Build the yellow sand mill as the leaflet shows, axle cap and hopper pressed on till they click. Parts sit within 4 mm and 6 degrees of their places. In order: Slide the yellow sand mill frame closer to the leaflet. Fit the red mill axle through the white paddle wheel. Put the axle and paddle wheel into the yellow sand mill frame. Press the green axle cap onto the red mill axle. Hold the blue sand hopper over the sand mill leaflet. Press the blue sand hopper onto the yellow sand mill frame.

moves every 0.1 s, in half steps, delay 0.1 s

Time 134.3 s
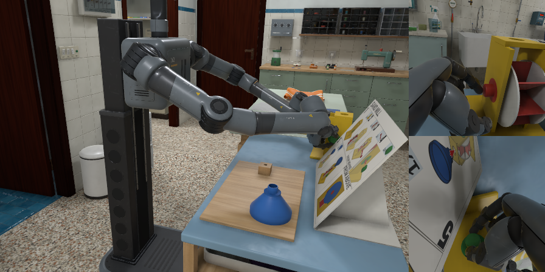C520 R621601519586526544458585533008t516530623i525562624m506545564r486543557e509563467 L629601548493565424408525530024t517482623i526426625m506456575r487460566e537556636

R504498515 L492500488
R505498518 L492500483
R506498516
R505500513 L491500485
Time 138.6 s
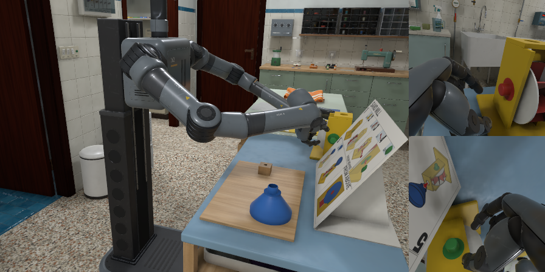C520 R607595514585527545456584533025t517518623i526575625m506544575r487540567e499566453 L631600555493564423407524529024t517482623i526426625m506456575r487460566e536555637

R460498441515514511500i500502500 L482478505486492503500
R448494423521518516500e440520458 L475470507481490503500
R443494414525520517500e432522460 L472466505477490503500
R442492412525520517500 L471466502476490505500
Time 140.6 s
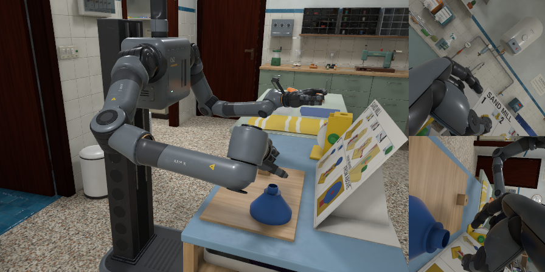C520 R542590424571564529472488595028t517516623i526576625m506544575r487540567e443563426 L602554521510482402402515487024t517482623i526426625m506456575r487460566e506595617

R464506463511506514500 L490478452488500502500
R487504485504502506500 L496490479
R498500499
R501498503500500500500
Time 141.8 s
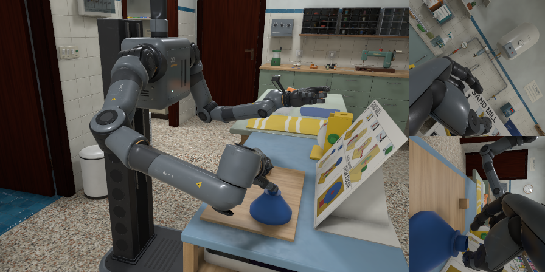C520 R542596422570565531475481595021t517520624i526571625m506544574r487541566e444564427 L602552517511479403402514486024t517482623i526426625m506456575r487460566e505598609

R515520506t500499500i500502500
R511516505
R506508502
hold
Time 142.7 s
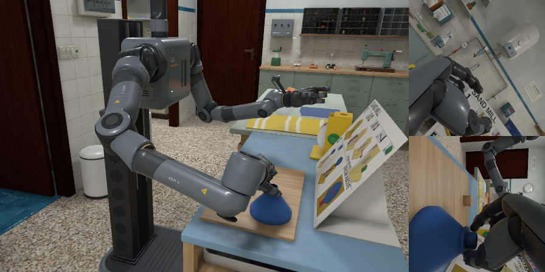C520 R544600423570565531475482595012t517527624i525567625m506544575r487540566e446566427 L602552517511479403402514486024t517482623i526426625m506456575r487460566e505598609

Rt501505499i500496499m500500499r500500499
Rt501509497i499492497m500500497r500500497
Rt501510497i499490497
Rt501510497i499489497m500500497r500500497
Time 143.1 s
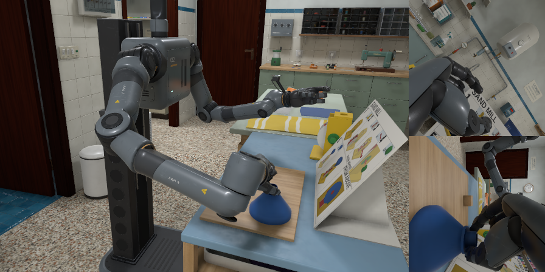C520 R544600423570565531475481595010t517529623i525566624m506544572r487540564e446566427 L602552517511479403402514486024t517482623i526426625m506456575r487460566e505598609

Rm500500497r500500497
Rt501510498m500500497r500500497
Ri499489497m500500497r500500497
Rm500500497r500500497
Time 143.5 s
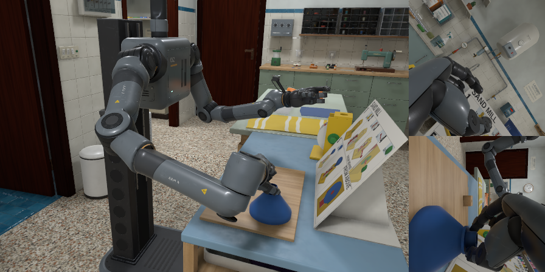C520 R544600423570565531475481595010t516529623i525566624m506544569r487540560e446566427 L602552517511479403402514486024t517482623i526426625m506456575r487460566e505598609

Rt502511497i499489497m500500497 Lt499506502i501491500m500499505r500500501
Rm500500497r500501498 Lt499524500i503472496m500487523r500498515
Lt500540493i504459490m500453539r499474542
Rm500501498r500501499 Lt501544484i505457482m500423527r495438544
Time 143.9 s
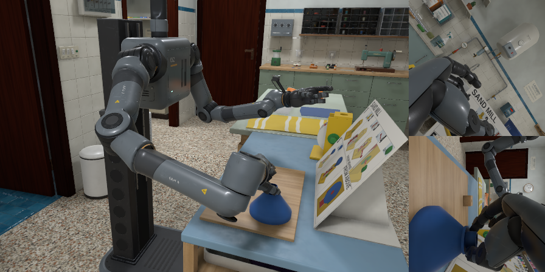C520 R544600423570565531475481595010t516529623i525566624m506544565r487541558e446566427 L602552517511479403402515486069t516505623i529398621m506441602r487456588e505598609

Lt501531484m500428505r493414517
Rr500501499
Lt500505494
Lr499492495
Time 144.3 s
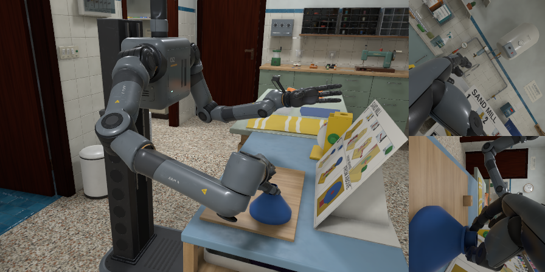C520 R544600423570565531475481595010t516529623i525566624m506545564r486542557e446566427 L602552517511479403402515486096t517536607i532371607m506369608r480371605e505598609

hold
R500498500
R500484500
R500466500
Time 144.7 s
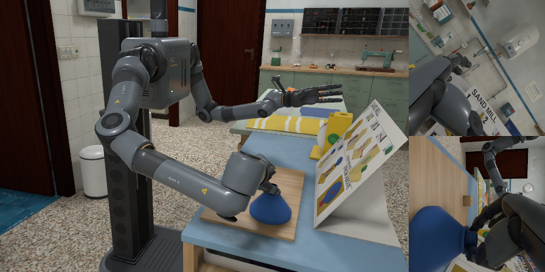C520 R544598423570565531475481595010t516529623i525566624m506545564r486542556e446565427 L602552517511479403402514486096t517536607i532371607m506369607r480370604e505598609

R500452500e498490495
R500446500502502501500 Lt500497502i500503503m500503503r500503502
R503458503512506503500 Lt500495504i499505504m500508507r501505504
R507472505521510502500 Lt500495504i499505504m500505504
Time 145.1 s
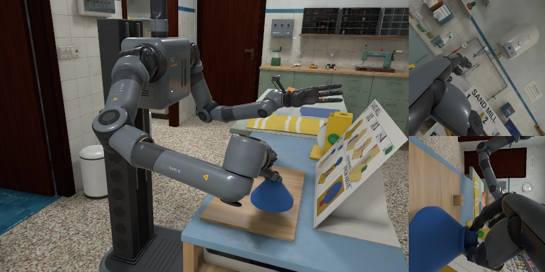C520 R544588423569565531478478595010t516529623i525566624m506545564r486542556e446563426 L602552517511479403402515486096t517534609i531373609m506373611r480372606e505598609

R515486511527514503500 L501500498t500496505i499505504m500505504r500504504
R521490518533516505500 Lt500496504i500504503m500504503r500504504
R527490527534516506500 Lt500497503i500500501m500499500r500504504
R534486532534516506500 L500500500t499495503i500502501m500501500
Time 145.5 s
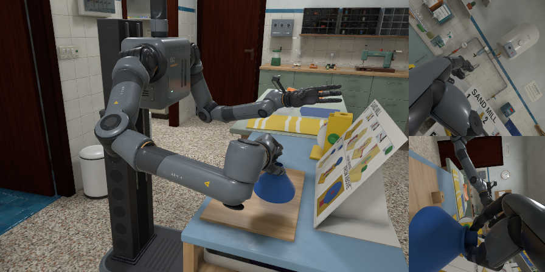C520 R549585427571560537490456589010t516529623i525566624m506545564r486542556e447568429 L602552517511479403402514486096t517528614i531378613m506377615r480378611e505598609

R542484540534514506500 Lt500501499i500502501m500502501
R545482546534512506500 Lt500499501m500502501
R550480550534510506500 L501500498t500492504i500506503m500503501
R555476554535510504500 Lt499482508i500511505m500505502
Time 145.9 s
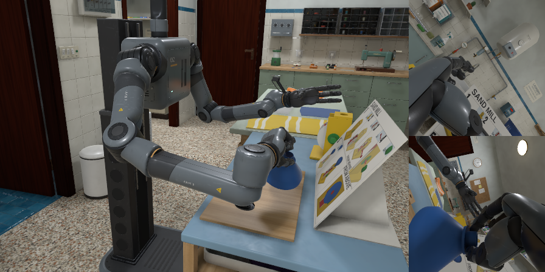C520 R558582437571554545501435576010t516529623i525566624m506545564r486542556e451574433 L602552517511479403402514486096t517525616i531381615m506379615r481379612e505598608

R558474558538510503500 Lt500504498i500499500m500500501
R560474559537508505500 L500500500t500505498i501496499
R562472562535506504500 Lt500510495i501494498
R563472565538506503500 Li500498499
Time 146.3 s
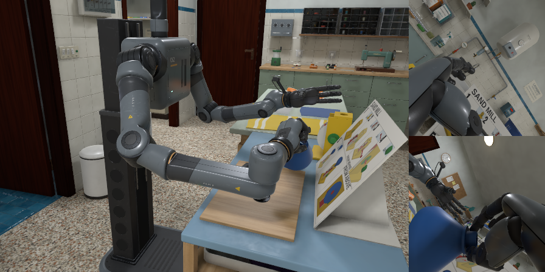C520 R572575451572543554508417555010t516529623i525566624m506545564r486542556e458580439 L602552516511479403402514486096t517524617i531381615m506379616r481379612e505598608

R565472567538504503500e546534549 L500500500t500503498
R565470567538504503500 L501500498
R563470565537502501500
R562470564537500501500
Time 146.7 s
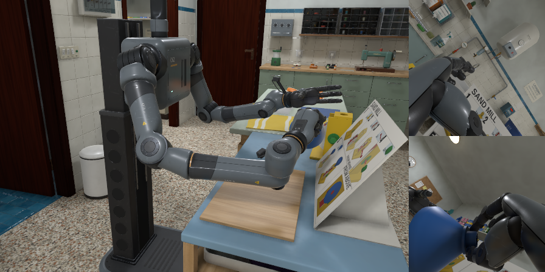C520 R587567468572526564512404526010t516529623i525566624m506545564r486542556e468586450 L602552516511479403402514486096t517525616i531380615m506379616r481379612e505598608

R561470561537500501500 L498500499
R559470560537500501500
R554472556538498499500 L500500500
R549472554538496499500
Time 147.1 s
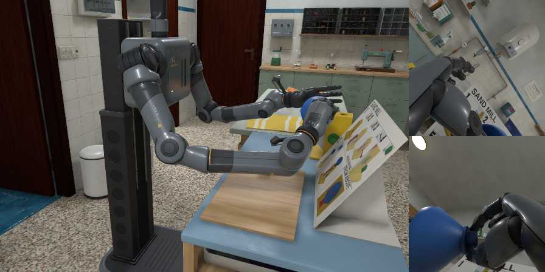C520 R599560481571508570512401498010t516529623i525566624m506545564r486542556e480588462 L602553516511479403402514486096t517525616i531380615m506379616r481379612e505598608

R542476544531496498500t504511497i499488496 L501500498
R531480533524498500500
R515488515513500499500
R503496503 L498498499
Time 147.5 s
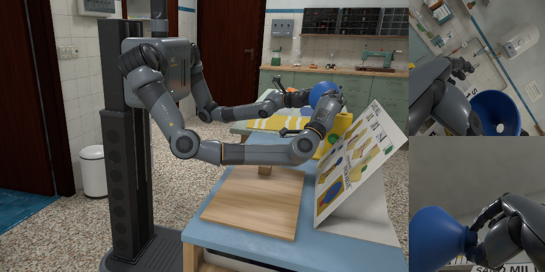C520 R605556487570497572513402484010t517529623i525565624m506545564r486542556e486588471 L602553516511479403402514486096t517525616i531380615m506379616r481379612e505598607

hold
hold
L498498490498500499500
L496496479
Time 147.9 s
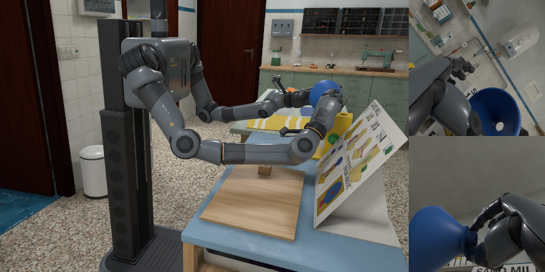C520 R605556487570497571512402484010t517529623i525565624m506545564r486542556e486588471 L602552515511479403402515486096t517525616i531380615m506379616r481379612e505598606

L496496470498498499500
L497496466496498500500t500499500i500503502m500503502r500503502
L501496468i500501500m500501500
L502498470500498500500t500495503i500503502m500502501
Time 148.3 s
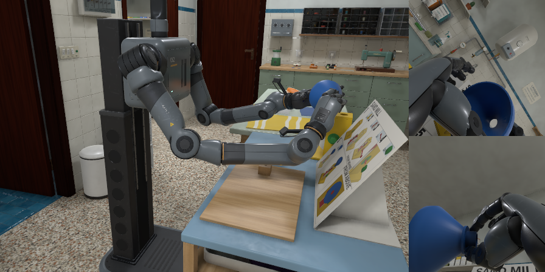C520 R604556487570497571512402484010t517529623i525565624m506545564r486542556e486588471 L602551508511476404402514485096t517524616i530382616m506381617r481381614e504599598

L501500477t500499500i500500501
L501500483500500500500t500497501i500502501
L500500491t500501499i500502502m500502502r500502501
Rt502511498 Lt500502499i500501500m500500501r500501500
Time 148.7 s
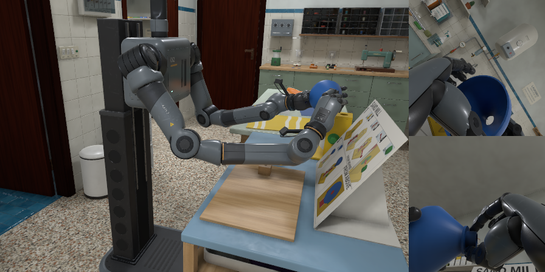C520 R605556487570497571512402484010t517529623i525565624m506545564r486542556e486588471 L602551504512476404402515484096t517522618i530384617m506382618r481382615e504599594

Li500499500
Lt500499500i500504503m500503502r500502502
Lt500493503i499510506m500509505r501508505
Lt500489506i498515507m500513506r501512506
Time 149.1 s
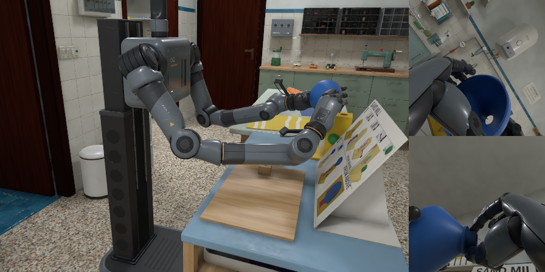C520 R605556487570497571512402484011t516528624i525565624m506545564r486542556e486588471 L602551504512477404402515484096t517519619i529390622m506388622r482388618e504599594

Li498515505m500513504r501512504
Lt500502499i500501500m500512501r501511502
Lt500505497m500497499r500503500
Lt500499500i500501501r500499500
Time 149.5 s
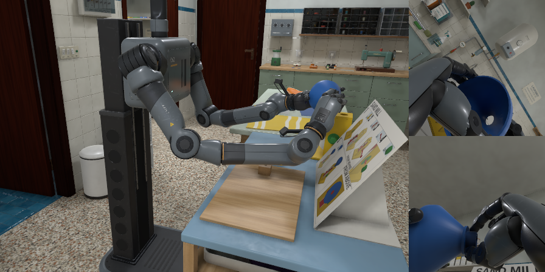C520 R604556487570497571512402484010t516528624i525565624m506545564r486542556e486588471 L602551505512477404402515484096t517521618i529393623m506396624r483399621e504599594

Li500504502m500497500
Lm500501501r500501500
Lt500495501i499508503m500505501r500505500
hold
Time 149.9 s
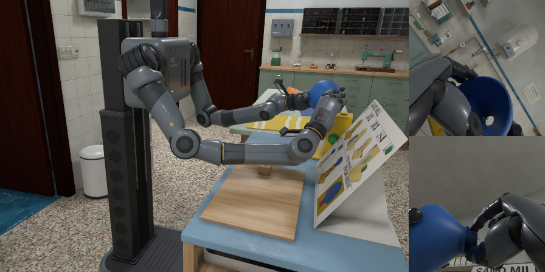C520 R604557487570497571512402484011t516528624i525565624m506545564r486542556e486588471 L602551505512476404402515484096t516518619i529394623m506396625r483401621e504599594

hold
Lm500502500
Lt500497501i499508502
Lt500496502i499509503
Rt502512496i499489497 Lt500494502m500503501
Lt500493502
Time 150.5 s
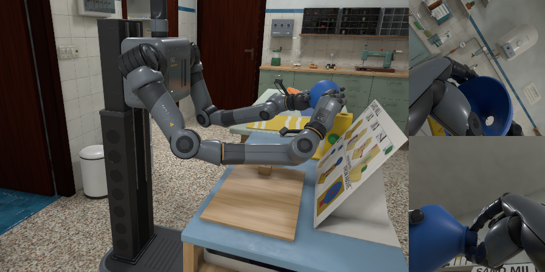C520 R604557486570497571512402484010t516528623i525565624m506545564r486542556e486588471 L602551505512476404402515484096t517517619i529394624m506396625r483402621e504599594

Lt500493502i499510503
Rt502509498i499492498
Rt501503500i500497500 Lt500492502i499512503m500505500
Rt500499500i500501500
Rt500499500 Lt500490502i499513504m500506500
Rt500498500i500502500
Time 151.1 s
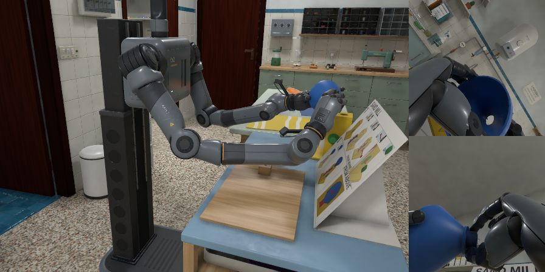C520 R605556487570497571512402484013t515527623i525567624m506545564r486542556e486588471 L602551505512476404402515484096t517515620i529394623m506396625r483402621e504599594

Rt500498500i500502500 Lt500489502i499515504m500507501
Rt501493500i501506500m500500502r500499502
Rt502491500i501508500m500499505r500499505
Rt502492500m500498507r500499505
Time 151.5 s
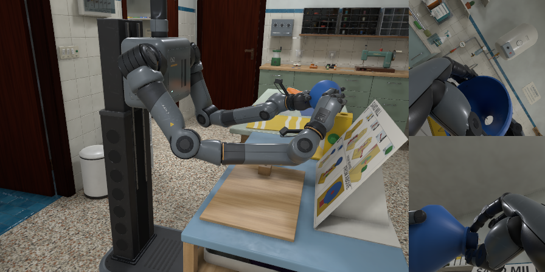C520 R605556487570497571512402484019t515522623i526571624m506545565r487542558e486588471 L602551504512477404402515484096t517514620i529394623m506396625r483402621e504599594

Rt502494500i500501500m500499507r500499506
R501500498m500500505r500499505
R501500483t500500501i500499500m500500504e499494482
R502500466t499502500m500500502r500500502e500490476 L502498501
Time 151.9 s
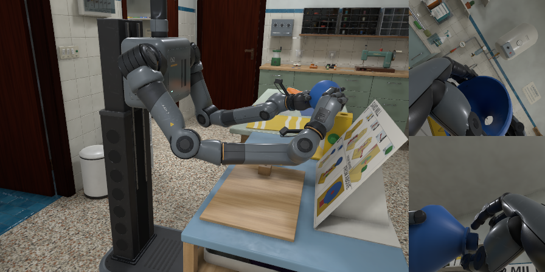C520 R605557485570497571512402484027t517515623i526574624m506543574r487540565e486587469 L602551505512477404402515484096t517514620i529394623m506396625r483402621e504599594

R502498460500502500500t499503500e504488480 L510496507504498500500
R503498462r500500501 L521496516511494500500t499490502i499516504m500508501
R503500477 L536492529521490502500e539484536
R501500492 L548488536529486504500e555476550
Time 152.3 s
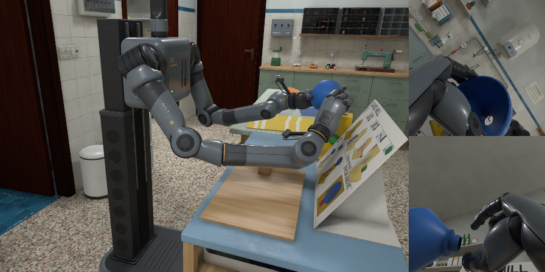C520 R605556478570497571512402484024t517518623i526574624m506543575r487540566e488585466 L605551507515482403403515482096t516515620i529395624m506396625r483402621e509597598

L547488533531486505500e558468552
L540486528533486505500e557462549
L532484522533486504500e556458546
R498500499 L525484517535488504500e554454541
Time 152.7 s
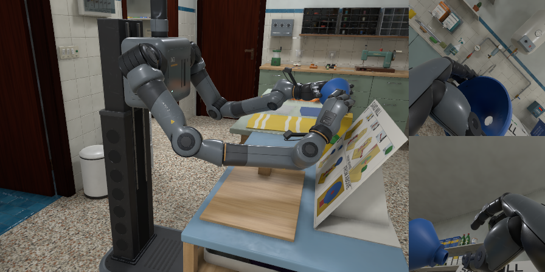C520 R606556478570497571512402484024t517518623i526574624m506543575r487540567e488585466 L615549513525506403404516476096t516515620i529395624m506396625r483402621e521589609

L520486513535490504500e553452534
L514486508534492506500e552450527
L510488507534492506500e548448519
L506486502536492507500t501490502i499515504e545448511
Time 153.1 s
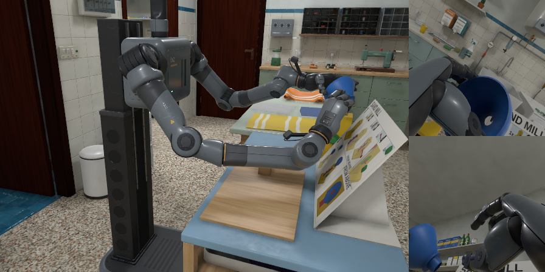C520 R606557478570497571512402484024t517518623i526574624m506543575r487540567e488585466 L619547516532535412405519473096t516515620i529395624m506396625r483402621e532579615

L504488502536494507500e544448504
L503490499535496509500e542448499
L501492498535496509500e538448493
L503492499535498509500
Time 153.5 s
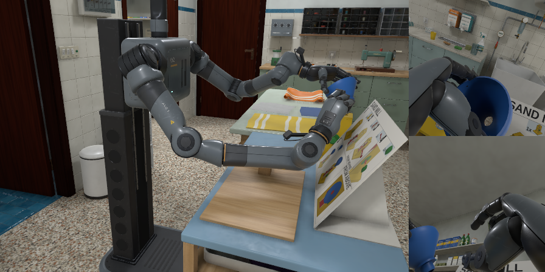C520 R606556478571497571512402484024t517518623i526574624m506543575r487540567e488585466 L620547516532556423405519474096t516515620i529394624m506396625r483402621e541568615

L504494502535498511500
L506498502534500513500
L507500503534502513500
L512502507536502513500
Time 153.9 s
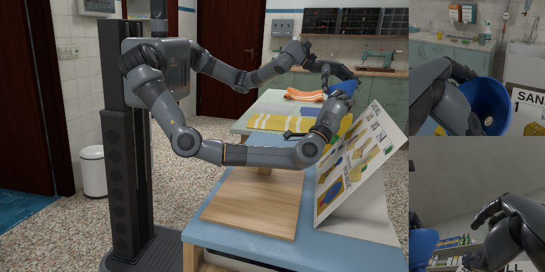C520 R606557478571497571512402484024t517518623i526574624m506543575r487540567e488585466 L621547517526578443404517479096t516515620i529394624m506396625r483402621e547558611

L517504512536502513500
L521508516533502514500
L530512522533504514500
L535514526530506515500
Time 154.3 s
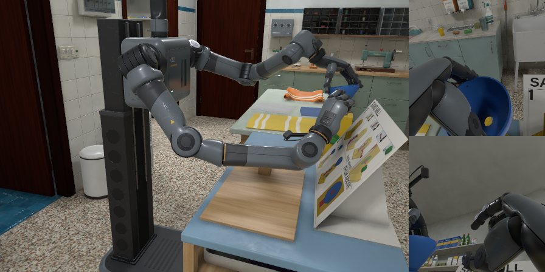C520 R605556478571497571512402484024t517518623i526574624m506543575r487540567e488585466 L626550521516592465402512485096t516515620i529394624m506396625r483402621e551549606

L534512528527504514500
L530510526521502511500
L517506516511502505500
Lt501491502
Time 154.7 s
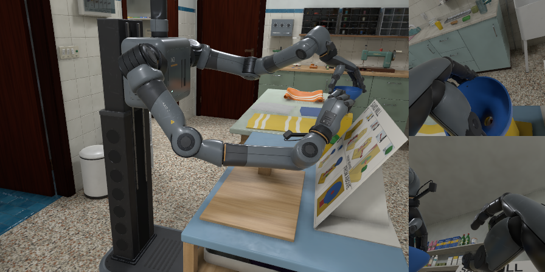C520 R606557478571497571512402484024t517518623i526574624m506543575r487540567e488585466 L632553526508598479401505489096t516515620i529394624m506396625r483402621e553543602

hold
hold
L503504497
L506510496497500501500
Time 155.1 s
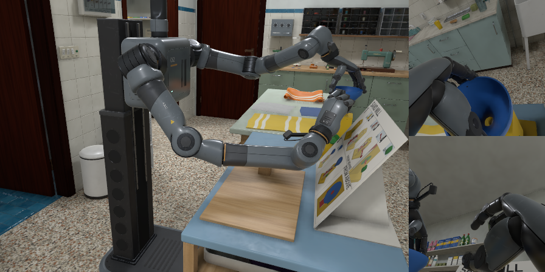C520 R605556478570497571512402484024t517518623i526574624m506543575r487540567e488585466 L632553526508597479401506489096t517515620i529395624m506397625r483402621e553544602

L505514493495500502500e499502502
L504516495495500502500
L503514499
L500512500
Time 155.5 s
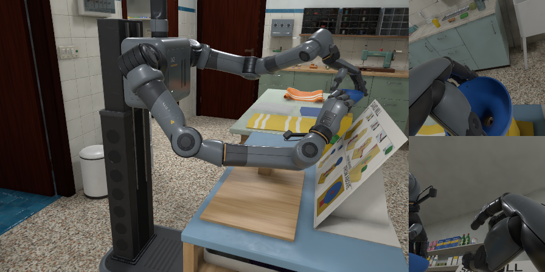C520 R606557478570497571512402484024t517518623i526574624m506543575r487540567e488585466 L633556525507597476401504489096t517515620i529395624m506397625r483402621e553544602

L500510500
L500508500
hold
L498502499t499491502i499515504
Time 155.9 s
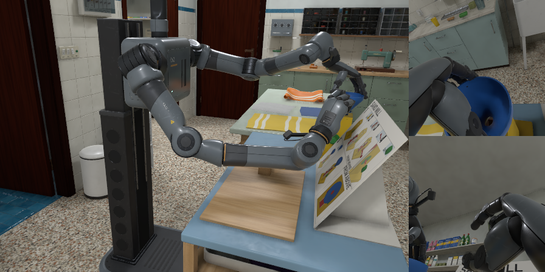C520 R606557478570497571512402484024t517518623i526574624m506543575r487540567e488585466 L633558525507597476401504489096t517515620i529395624m506397625r483402621e553545602

hold
hold
L499502502
L499508502
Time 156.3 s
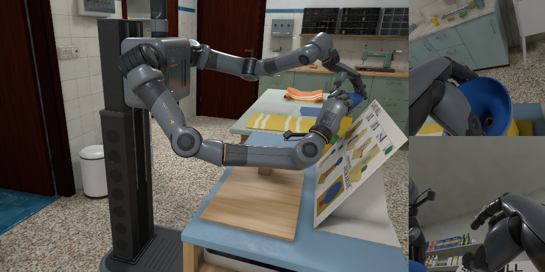C520 R606557478570497571512402484024t517518623i526574624m506543575r487540567e488585466 L633558525507597476401504489096t516516620i529395624m506397625r483402621e553546602

L500512500
L500516500
L500518500
L499520502
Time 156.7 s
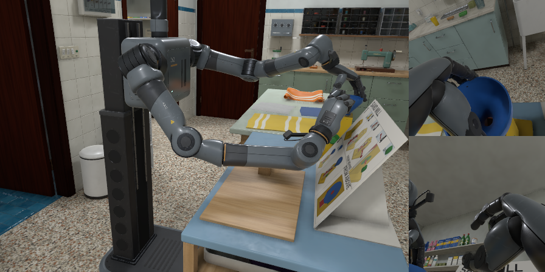C520 R605556478570497571512402484024t517518623i526574624m506543575r487540567e488585466 L633560525507597476401505489096t516516620i529395624m506397625r483402621e552547603

L499526502
L500532500
L500536500
L502536501t500486503i499514504m500505500
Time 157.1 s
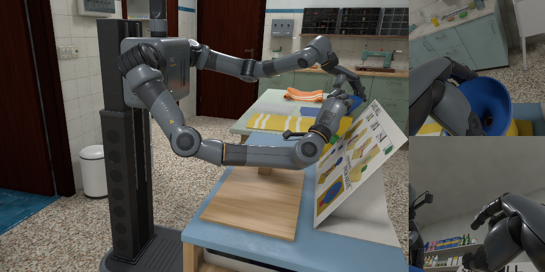C520 R605556478570497571512402484024t517518623i526574624m506543575r487540567e488585466 L633561525508597475401506489096t517515620i529394624m506397625r483402621e552548603

L502532501
L502528501
L502520501
L502512501
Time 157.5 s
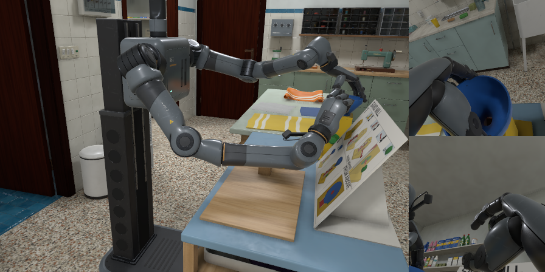C520 R605556478570497571512402484024t517518623i526574624m506543575r487540567e488585466 L633561525509597475401506489096t517514620i529393623m506396625r483402621e552548603

L502504501
L500496500
L500492500
L500490500
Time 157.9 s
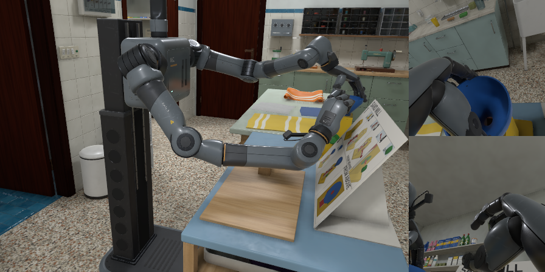C520 R606557478570497571512402484024t517518623i526574624m506543575r487540567e488585466 L633561525508597476401505489096t516514620i529393623m506396625r483402621e552547603

hold
hold
L497492501499500502500
Lt502487503i499514504
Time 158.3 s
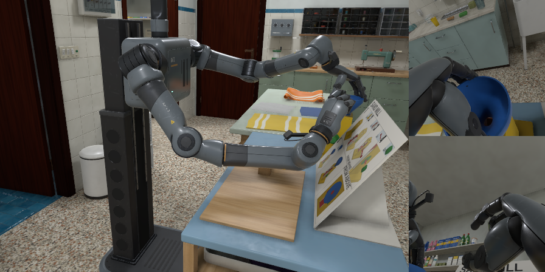C520 R606557478570497571512402484024t517518623i526574624m506543575r487540567e488585466 L633561525507597476401505489096t516514620i529393623m506396625r483402621e552547603

hold
hold
hold
Lt501489502m500508501r500503501
